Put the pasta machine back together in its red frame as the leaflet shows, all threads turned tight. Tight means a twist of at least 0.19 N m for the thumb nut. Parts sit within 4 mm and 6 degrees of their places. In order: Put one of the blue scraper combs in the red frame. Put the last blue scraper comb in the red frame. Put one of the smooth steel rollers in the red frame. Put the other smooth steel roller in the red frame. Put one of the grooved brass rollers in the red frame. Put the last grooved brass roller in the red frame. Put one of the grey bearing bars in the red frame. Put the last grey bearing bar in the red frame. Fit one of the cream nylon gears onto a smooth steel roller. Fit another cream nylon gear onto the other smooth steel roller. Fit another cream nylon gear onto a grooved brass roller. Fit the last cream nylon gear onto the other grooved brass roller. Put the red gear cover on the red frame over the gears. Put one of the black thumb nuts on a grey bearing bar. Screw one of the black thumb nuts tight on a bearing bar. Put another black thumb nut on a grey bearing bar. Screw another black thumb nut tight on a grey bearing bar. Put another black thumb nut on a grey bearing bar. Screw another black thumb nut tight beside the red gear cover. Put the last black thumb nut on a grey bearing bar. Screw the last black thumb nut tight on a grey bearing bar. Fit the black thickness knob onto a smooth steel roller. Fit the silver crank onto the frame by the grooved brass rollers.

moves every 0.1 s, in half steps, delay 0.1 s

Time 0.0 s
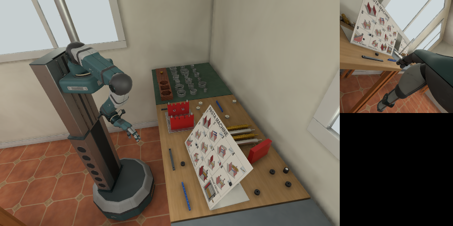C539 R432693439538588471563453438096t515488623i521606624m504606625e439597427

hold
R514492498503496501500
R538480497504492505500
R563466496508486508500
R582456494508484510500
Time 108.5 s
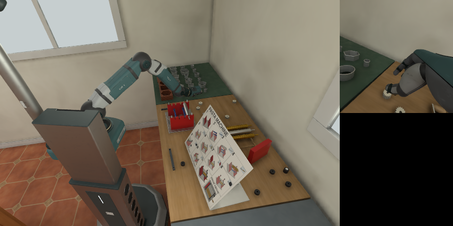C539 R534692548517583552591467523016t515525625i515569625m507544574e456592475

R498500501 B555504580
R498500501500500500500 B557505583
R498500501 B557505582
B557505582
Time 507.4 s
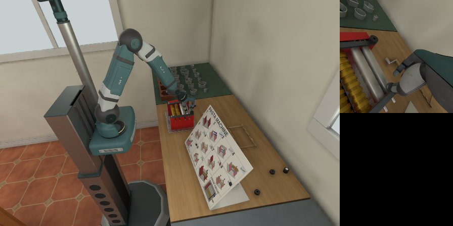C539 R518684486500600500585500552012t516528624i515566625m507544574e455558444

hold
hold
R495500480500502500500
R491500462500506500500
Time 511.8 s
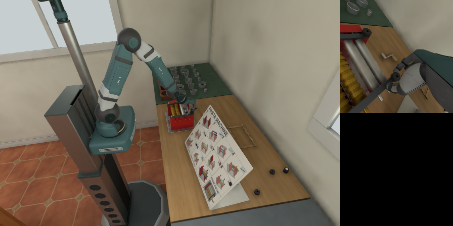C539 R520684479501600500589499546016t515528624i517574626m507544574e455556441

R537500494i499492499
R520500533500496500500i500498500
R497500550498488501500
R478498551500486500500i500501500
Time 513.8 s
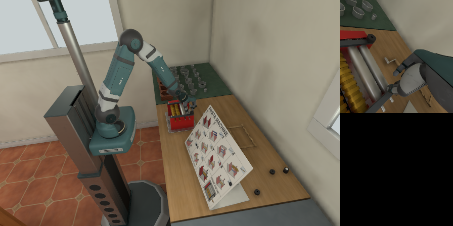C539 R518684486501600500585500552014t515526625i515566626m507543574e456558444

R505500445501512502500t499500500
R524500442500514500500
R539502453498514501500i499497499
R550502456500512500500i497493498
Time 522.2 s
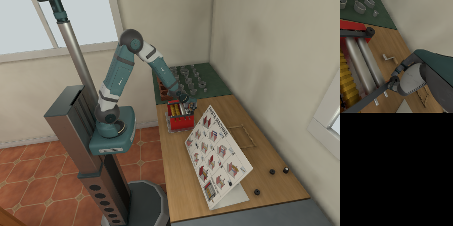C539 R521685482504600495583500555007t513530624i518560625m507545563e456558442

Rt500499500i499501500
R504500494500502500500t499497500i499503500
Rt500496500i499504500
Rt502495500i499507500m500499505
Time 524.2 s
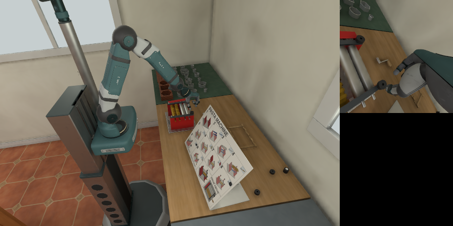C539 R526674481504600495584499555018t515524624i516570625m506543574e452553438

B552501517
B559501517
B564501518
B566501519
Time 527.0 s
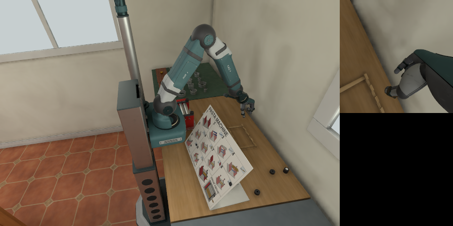C539 R607685462511598484588498547025t515519624i515575625m506544574e532560442

R538522391492514494500
R529524390491512497500
R523522388491512497500
R518522387491514497500
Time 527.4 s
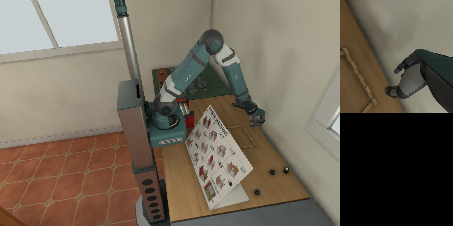C539 R614690443511597478592498540025t515519624i515575625m506544574e537563436

R518522387491514497500
R514522386491514497500
R507522386491514497500
R499522387491514499500
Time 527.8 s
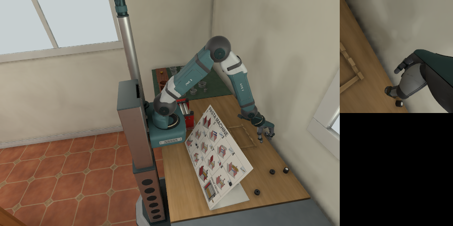C539 R617694420511595472595498530025t515519624i515575625m506544574e541566427

R493522387491514499500
R492520389491512499500
R490520396491512499500
R491516413492510501500
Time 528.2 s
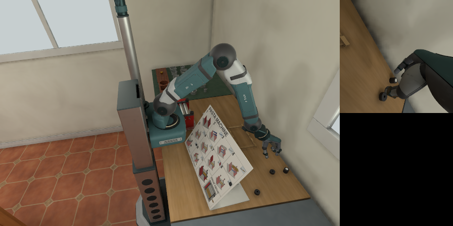C539 R616699397508593465598499521025t515519624i515575625m506544574e544570417

R493514433494506500500
R496508461496504499500
hold
hold
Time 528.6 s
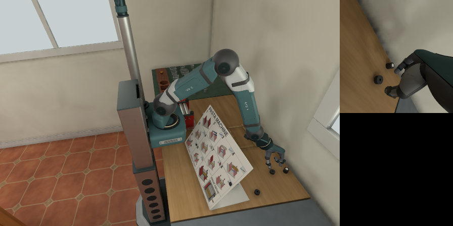C539 R615701386507592461599499517025t515519624i515575625m506544574e545573410

hold
R500524500501500502500
R501546502
R501550504
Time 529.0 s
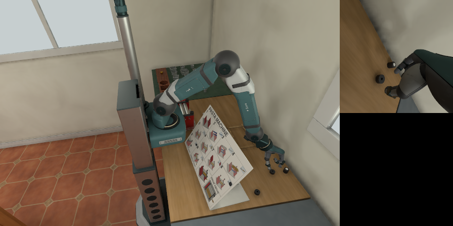C539 R615704386506592462599500517025t515519624i515575625m506544574e546574410

R499538504
R499528503
R500522500
R500514500
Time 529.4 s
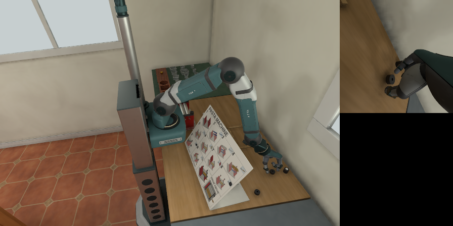C539 R615712386506592462599500517025t515519624i515575625m506544574e551581408

hold
hold
hold
Rt500505500i500495500
hold
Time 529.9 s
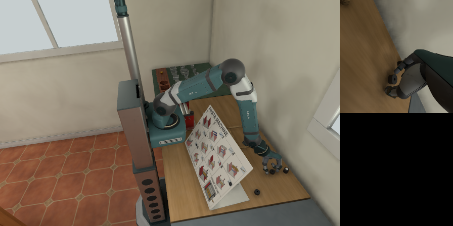C539 R615713386506592462599500517025t515519624i515575625m506544574e552582408

Ri500495500
Rt500504500i500495500
Ri500495500
Rt500503500i500495500
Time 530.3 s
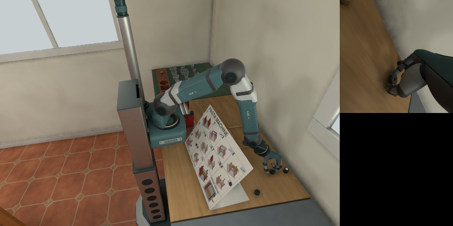C539 R615713386506592462599500517017t515524624i515569625m506544574e552582408

Rt500503500i500495500
Rt500504500i500495500
Rt500504500i500495500
Rt500502500i500496499
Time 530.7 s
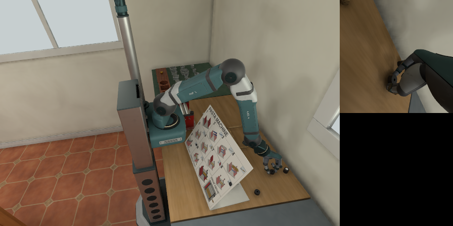C539 R615713386506592462599500517012t515527624i515564626m506544574e552582408

Rt501509497i502489496m500500498
Rt502517495i503483494m500500497
Rt502519494i503482493m500500497
Rt502520494i503482494m500500497
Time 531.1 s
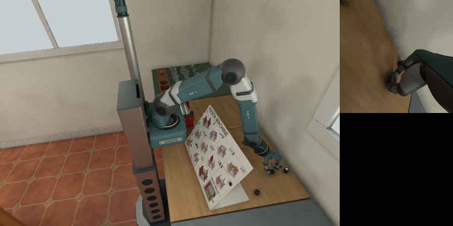C539 R615713386506592462599500517009t515528624i516561625m506544573e552582408

R500498500m500500497
R500488500m500500497
R500476500m500500497
R500464500
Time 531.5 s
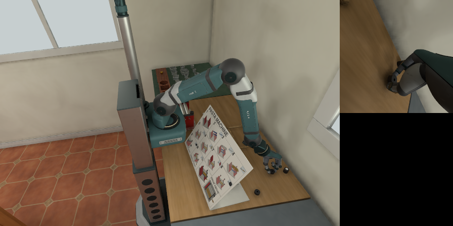C539 R615712386506592462599500517009t515529624i516562625m506544569e551581408

R500458500i503481493m500500497
R500456500
R500460500m500500497
R502472499
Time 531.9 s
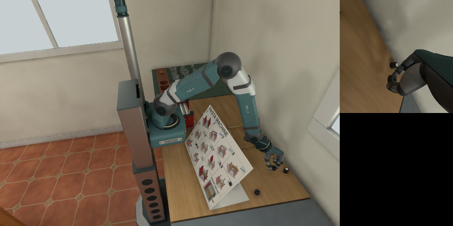C539 R615704386506592462599500517009t515529624i516562625m507544566e547575410

hold
Rm500501498
hold
R499498504500500500500
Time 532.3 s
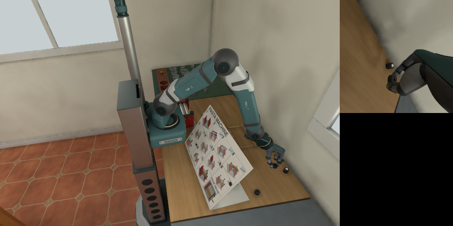C539 R615701386506592462599500517009t515529624i516562625m507544564e545573410

R499490523500496500500
R501480548500490500500
R500470571500486500500
R498464585500484500500
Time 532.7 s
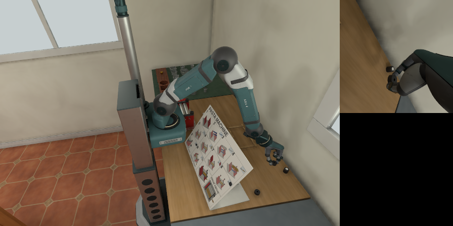C539 R615699391508592462598500520009t515529624i516562625m507545562e544571413

R499460593500482500500
R500458597500480500500
R496458598500480500500
R492458599500480500500
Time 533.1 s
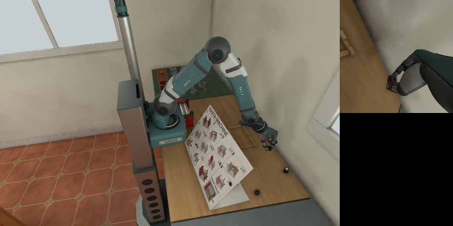C539 R615691409513592463594500533009t515529624i516562625m507545562e539564422

R485458597502480499500
R481458597502480499500
R478458595502480499500
R478460593500480500500
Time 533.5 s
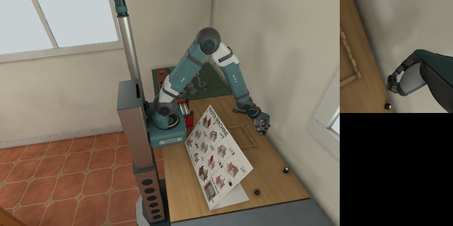C539 R612682429519592466589499546009t515529624i516562625m507545562e531558430

R481462584500480500500
R483470571500484500500
R491482543
R497494518
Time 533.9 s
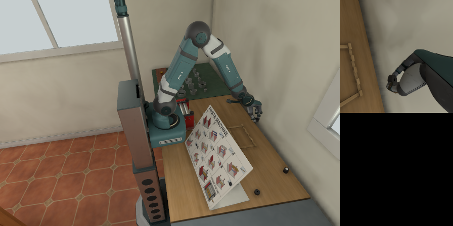C539 R608673447524592469581499559009t515529624i516562625m507545562e522553435

hold
R501500502500500500500
R499500503 B500500501
B495500507
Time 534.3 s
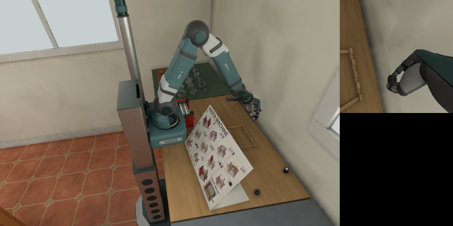C539 R608673448524592469581499559009t515529624i516562625m507545562e522553436

B485500519
B474499534
R494496502 B463498547
B455498557
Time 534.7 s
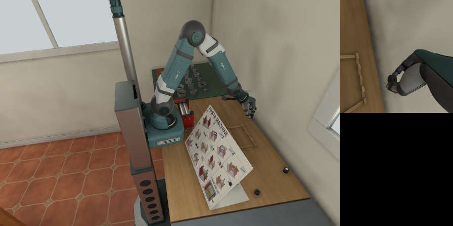C539 R601674454525592471577499563009t515529624i516562625m507545562e516553437

B448497565
B444496573
B441496576
R498500500 B441496575
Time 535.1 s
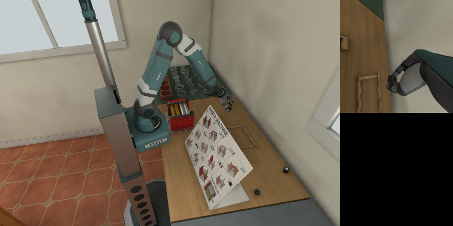C539 R573673473531592476564499577009t515529624i516562625m507545562e493553440

R498500500500500500500 B443496573
B446496569
B452497561
R502500500 B461498550
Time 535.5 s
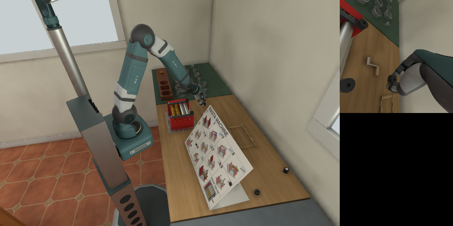C539 R537673488535592483546499589009t515529624i516562625m507545562e466553438

B470499538
R506502501 B480499525
B491499512
R502502499
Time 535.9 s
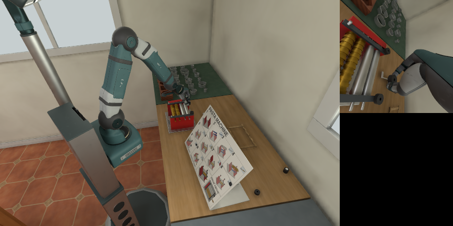C539 R516673492537592488535499594009t515529624i516562625m507545562e452553434

R504502501
hold
R498498499
hold
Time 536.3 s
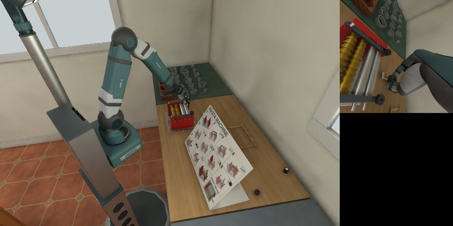C539 R516673492537592487535499594009t515529624i516562625m507545562e451553434

hold
hold
hold
R485502510500496500500
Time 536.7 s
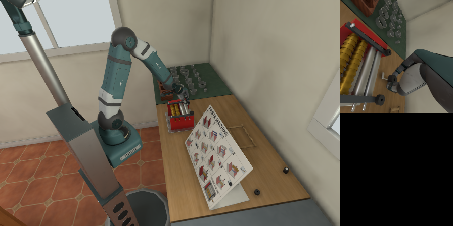C539 R516673492537592488534499594009t515529624i516562625m507545562e451553434

R471506523500492500500
R454508537500486500500
R439510547500482500500
R427512554502480501500
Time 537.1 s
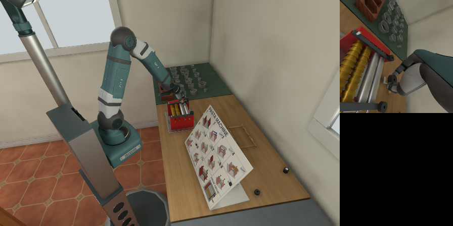C539 R511674496538592490529499596009t515529624i516562625m507545562e450553436

R420514556502478501500
R417514551502478501500
R420512548502478501500
R431510539502482501500
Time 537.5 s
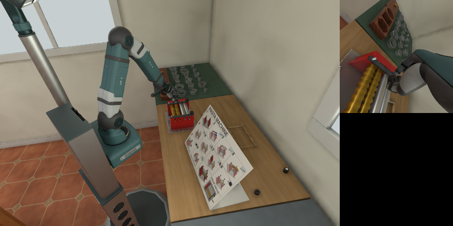C539 R495677507539592496514498599009t515529624i516562625m507545562e446554441

R446508530502486501500
R468504518
hold
R495500503
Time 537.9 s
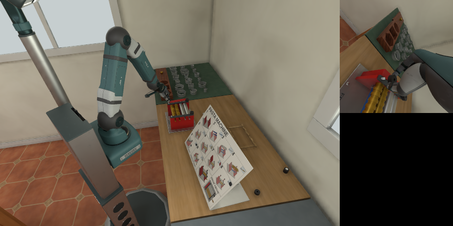C539 R484679513540592501504497600009t515529624i516562625m507545562e443555444

hold
hold
hold
R500510500
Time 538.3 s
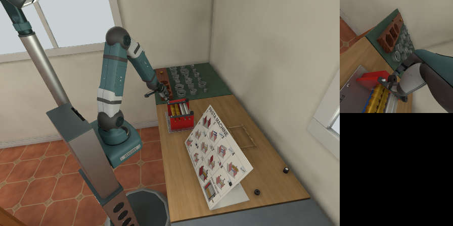C539 R484679514539592501504497600009t515529624i516562625m507545562e443555444

R500520500
R500522500501498498500
R502516501
R501508498500500500500
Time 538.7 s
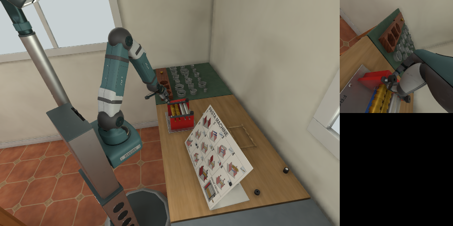C539 R484682514540592501504497600009t515529624i516562625m507545562e444556446

hold
R500500500
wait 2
R500504500501502502500
R500508500500506506500
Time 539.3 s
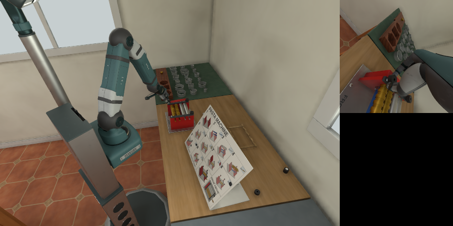C539 R484683514540592501504497600009t515529624i516562625m507545562e445557447

R502506499499512510500
R502502499500516516500
R502502499500520521500
R502502499500524523500
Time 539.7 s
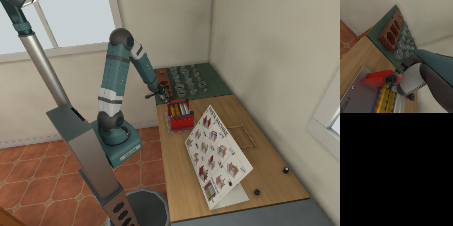C539 R484684514533594498512498599009t514529624i516562625m507545562e445557447

R502502499502526523500
R503502497504528522500
R503502497507530521500
R503502497507530521500t504518495
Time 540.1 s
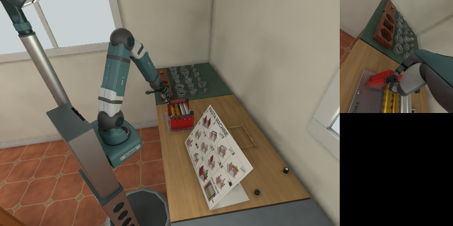C539 R484684514517598495530499595009t514530624i516562625m507545562e446557447

R503502497507530521500
R502504494509530519500
R502504494510530517500
R502504494512530518500
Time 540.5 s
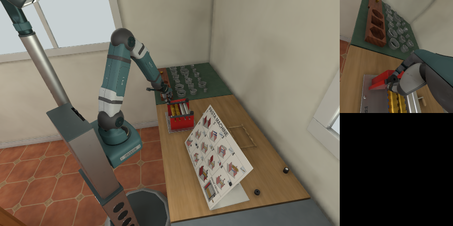C539 R484684514501600500552499585009t514530624i516562625m507545562e447557446

R502504494512530518500
R500504494512528516500
R500504494514528516500
R500504494517530515500
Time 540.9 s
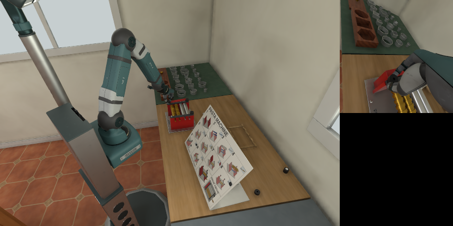C539 R485684513491599509567499574009t515530624i516562625m507545562e448557446

R500504494517528515500
R500504494517528515500
R498504493517526513500
R497504495515522513500
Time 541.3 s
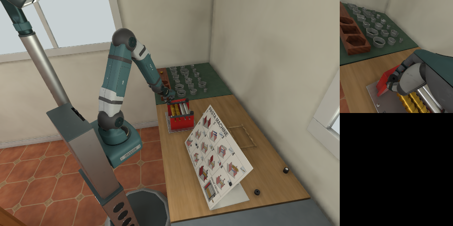C539 R485684513484596523581499559009t515530624i516562626m507545562e448557446

R497504497509514507500
hold
hold
Rt503513496i502485495
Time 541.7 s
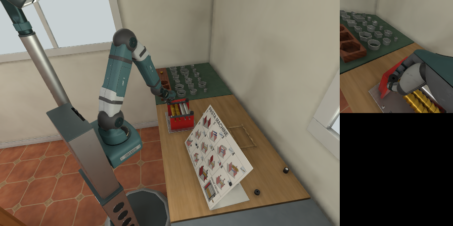C539 R485684513482593532587500550009t515530624i516562626m507545562e449558446

Rt501504499i501495499
Rt500499500i500501500
Rt500497500i500503500
R498502499
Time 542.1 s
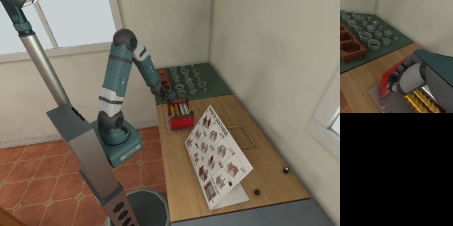C539 R485684513482593532587500550010t515529624i516564626m507545562e449558446

R500502500500500500500
R500500500498498499500t500501500
R499500502493490494500t500501500
R499498504489480489500i500499500
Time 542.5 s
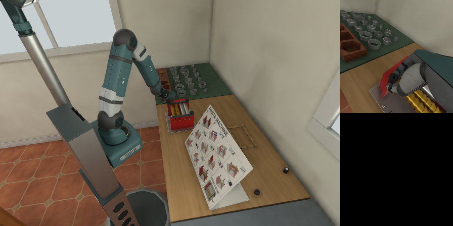C539 R484684513482593531586500550013t515527624i515566626m507545562e449558446

R499498504485476486500
R499498504483474485500
R497500503483474485500
R497500503485474486500
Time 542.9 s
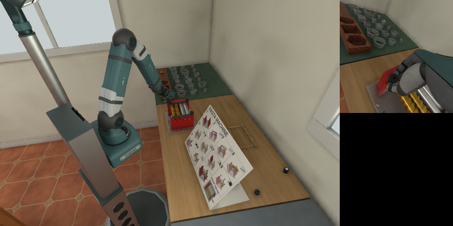C539 R484684513487597519577498564012t515528624i515566626m507545562e448557446

R497500503485474486500
R496498505485474487500
R497500503485472487500
R494500507487474488500
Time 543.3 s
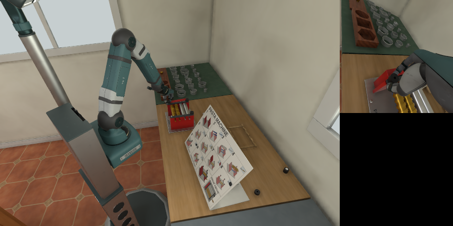C539 R484684513494600507563498578013t515528624i515566626m507545562e447557446

R475500516492478492500
R457500521497482497500
R471500500500494500500i500501500m500499503
R497500472500504500500m500499504
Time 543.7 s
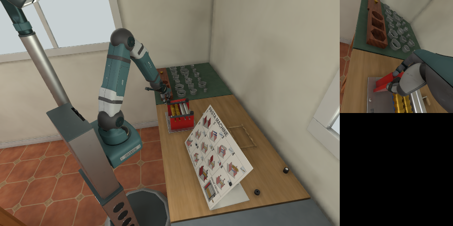C539 R480684516500600500549500587012t515528624i515566626m507545562e446557448

R528500460500510500500m500499508
R547500467500514500500t500499500
R555502480499514502500i499494498m500500506
R552502494499510502500i499489498
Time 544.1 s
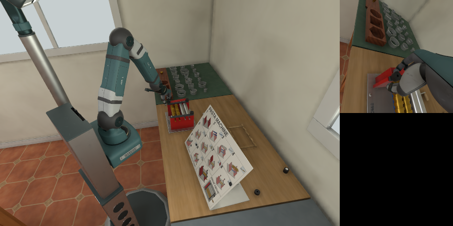C539 R483684511501600500553500585016t515528624i516575627m507544570e447556445

R528500518500502500500
R501500540501494498500i500499500m500500502
R474500541500490500500i500501500
R453498533500488500500t501501500
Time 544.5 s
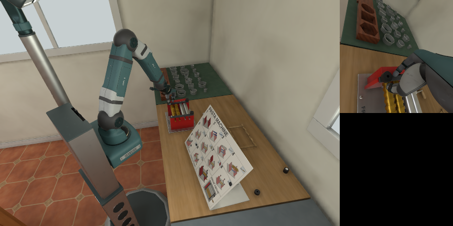C539 R489684514500600500555500583013t514526624i515565625m507544573e449558447

R447498518502488501500t508505500
R451498503502492499500t510509500
R475500478500498500500
R501500459500504500500t500501500
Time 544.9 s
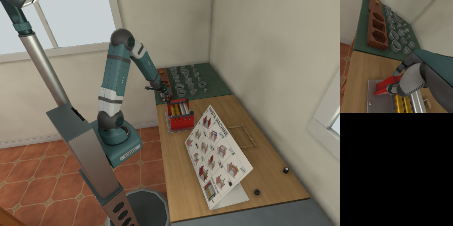C539 R479684517500600500549500587013t515526624i515566625m507543574e445558448

R526500458500512500500
R545500467500514500500t498499500
R558502479498514501500
R554502492499510502500i499490499
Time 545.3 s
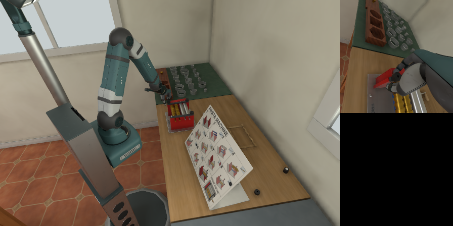C539 R483684511501600500553499585016t516528624i516574626m507544574e446556445

R530500519500502500500
R501500540500494500500i500499500
R474500542500490500500
R453500533500486500500i500501500
